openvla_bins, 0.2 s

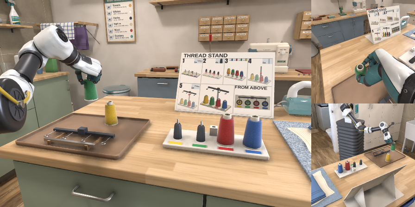R -252 -87 796, -23 61 76, 91 -14 38, 21, tips 15 20 124, 14 69 125, 7 43 64, -10 41 57, -21 41 52. Base. Camera 317, -2 -96 -28

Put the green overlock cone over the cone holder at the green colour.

161 131 112 128 146 133 17 128 128 128 128 128 128 128 129 127 127 129 127 128 128 127 128 128 128
